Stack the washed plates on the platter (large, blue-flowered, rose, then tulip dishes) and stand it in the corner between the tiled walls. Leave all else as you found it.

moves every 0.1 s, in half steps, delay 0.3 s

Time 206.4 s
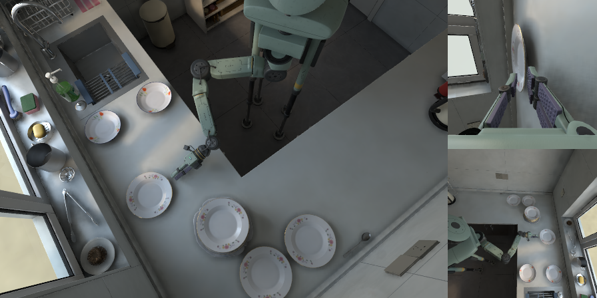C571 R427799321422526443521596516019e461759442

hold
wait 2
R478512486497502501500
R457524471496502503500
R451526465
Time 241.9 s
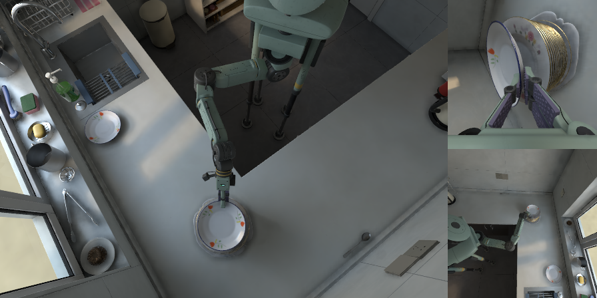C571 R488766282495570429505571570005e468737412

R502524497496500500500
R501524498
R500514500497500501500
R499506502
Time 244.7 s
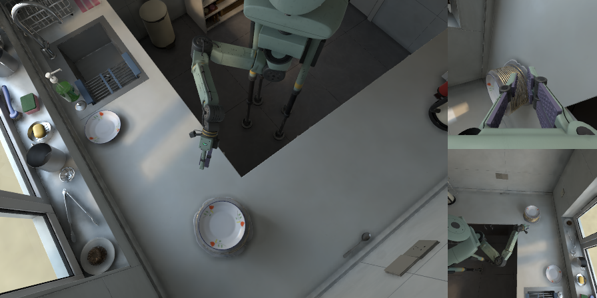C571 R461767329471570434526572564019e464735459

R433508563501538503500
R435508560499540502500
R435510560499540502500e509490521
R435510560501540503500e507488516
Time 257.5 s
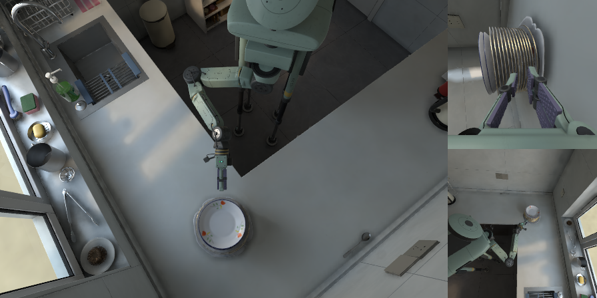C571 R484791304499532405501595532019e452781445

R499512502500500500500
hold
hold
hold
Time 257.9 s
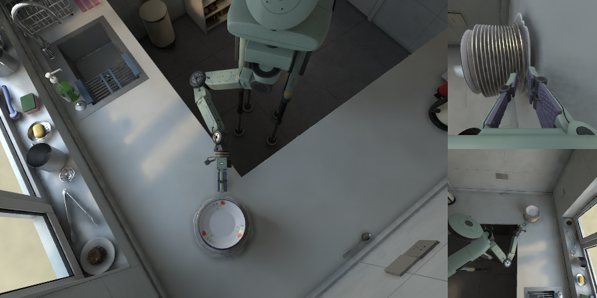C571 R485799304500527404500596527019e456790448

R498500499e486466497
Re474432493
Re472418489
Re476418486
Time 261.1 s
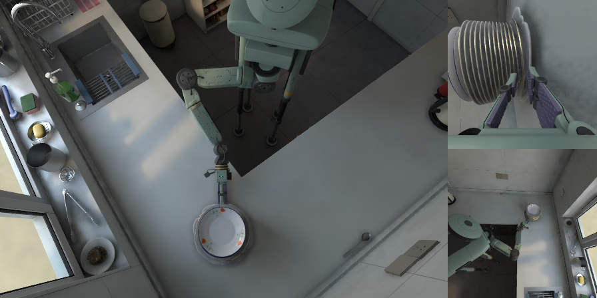C571 R485801287501530404500596530019e447747419

R497500416
R498500414
R498500414e517512432
R497500416e521514429
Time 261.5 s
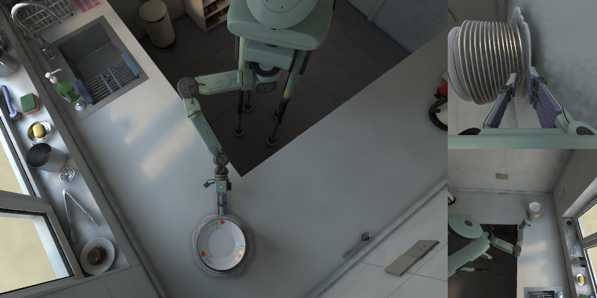C571 R485801273501529404500596529019e448748407

R497500416e523518430
R497500416e525520431
R498500414e527516435
R498500414e531516432
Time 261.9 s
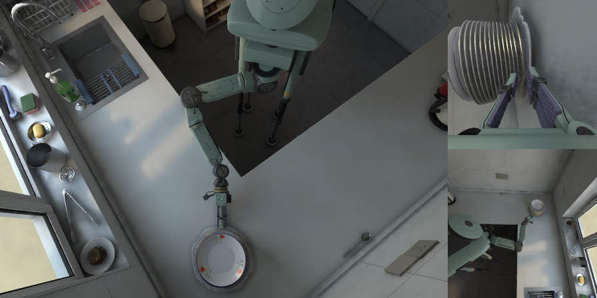C571 R484801261501529404500596529019e451749398

R497500416e533520433
R497500416e534524434
R498500417e538522436
R498500417e541520438
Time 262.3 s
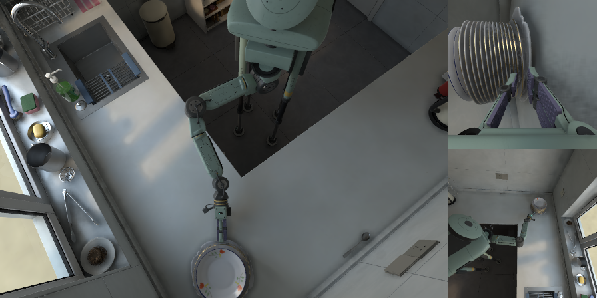C571 R484801246501529404500596529019e456750386

R498500418e545520436
R497500420
R500500427
R499500436
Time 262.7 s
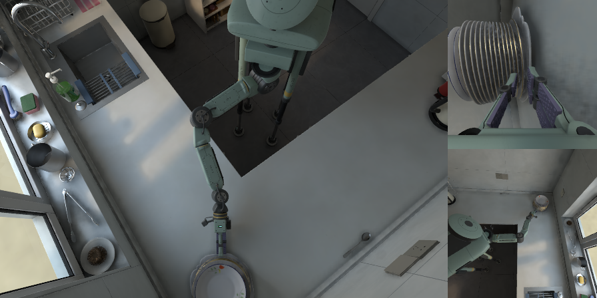C571 R484801232501529404500596529019e463752374

R500500443
R500500452
R500500459
R500500470
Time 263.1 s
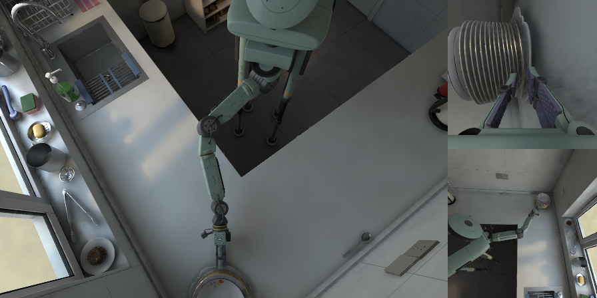C571 R483801219501529404500596529019e472754364

hold
hold
R500500475
R502500464
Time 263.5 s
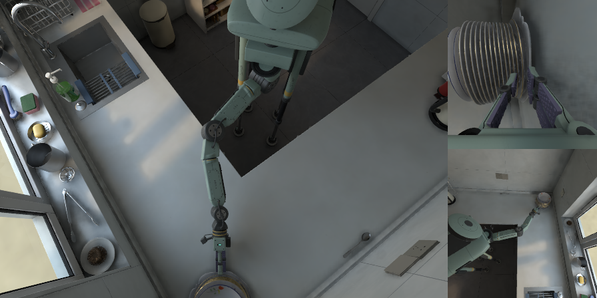C571 R483801215501529404500596529019e476755359

R500500452
R500500447
R501500450
R502500455
R501500462
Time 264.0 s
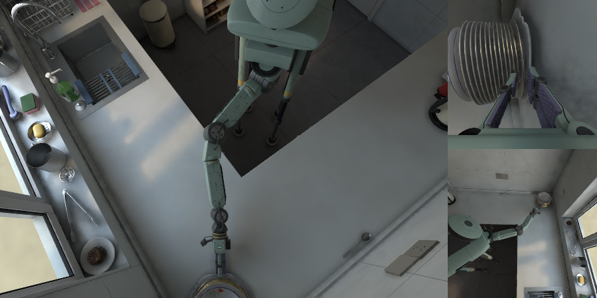C571 R483801212501530404500596530019e480756356

R501500469
hold
R502500492
R501500514
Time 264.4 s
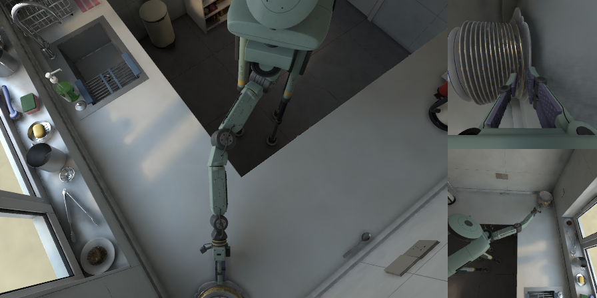C571 R483801205501529404500596529019e488759350

R503496540497502501503
R501486572500502500500
R500474594504500500540
R499462600512498500540
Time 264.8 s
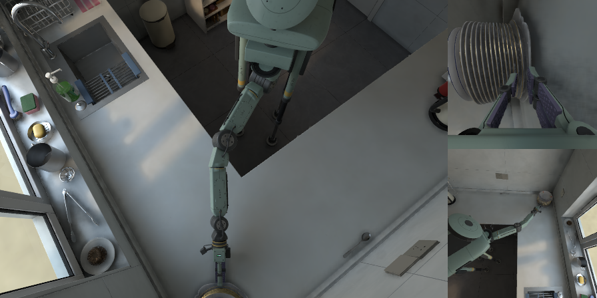C571 R483801205501529404500596529019e488759351

R499452596516498500540
R499436584521500500540
R498428570521500500540
R497436546516500500540
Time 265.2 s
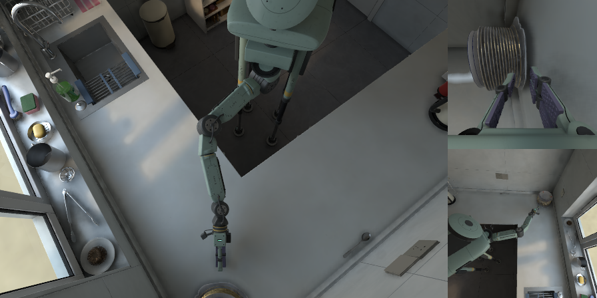C571 R483796222500532405500595532032e472745365

R497460526512500500540
R499474511507500499540
R498472508505500498540e518468508
R500470509504500500535e504482514
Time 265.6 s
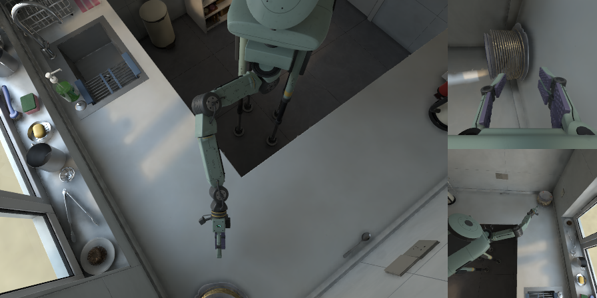C571 R483781237500543410499590543072e476715374

R498472508504500500500e493492517
R501472507504500500500e486498517
R498466508504500500500e488498518
R501454507e491494520
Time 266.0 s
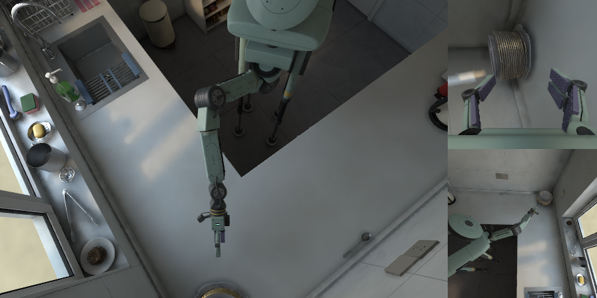C571 R483776239500546411500589546102e477711375

R500462504e495494513
R502482501e497496505
Re498500499
hold
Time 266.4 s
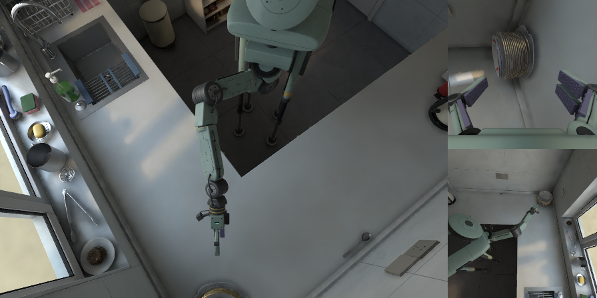C571 R483767240500549413500587549120e475709380

hold
hold
hold
hold
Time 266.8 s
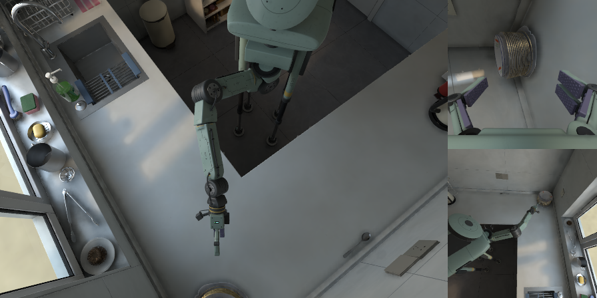C571 R483766240500549413500587549120e475709380

hold
hold
hold
hold
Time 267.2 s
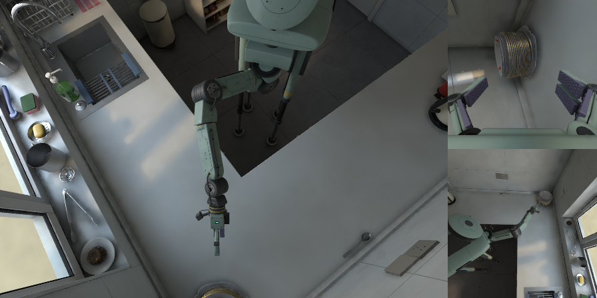C571 R483766240500549413500587549120e475709380

hold
hold
hold
hold
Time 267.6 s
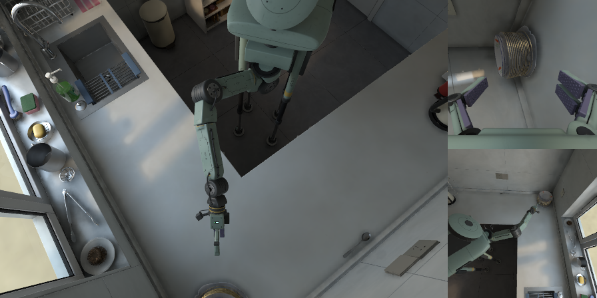C571 R483766240500549413500587549120e475709380

done
